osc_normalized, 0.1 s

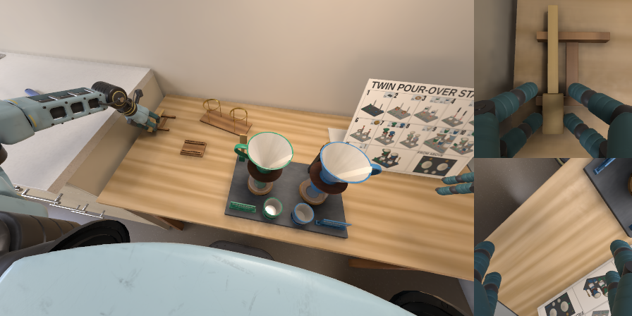R 301 -440 1021, 0 0 -100, 63 78 0, 112, tips 19 -66 131, 19 66 132, -19 66 132, -19 -66 131. L 544 482 814, 36 1 -93, 4 -100 0, 30, tips 18 23 131, 19 -23 132, -19 -19 132, -19 19 132. Base. Head 12 57. Camera 121 14 1340, 53 11 -84, 20 -98 0

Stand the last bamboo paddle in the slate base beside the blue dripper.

[0.000, 0.000, 0.000, 0.000, 0.000, 0.000, -0.99, 0.000, 0.000, 0.000, 0.000, 0.000, 0.000, 0.000, 0.000, 0.000, 0.000, 0.000, 0.000, 0.035, 0.004, 0.108, 0.000, 0.000, 0.000, 0.47, 0.000, 0.000, 0.000, 0.000, 0.000, 0.000, 0.000, 0.000, 0.000, 0.000, 0.000, 0.000, 0.000, 0.000, 0.000, 0.000, 0.000]
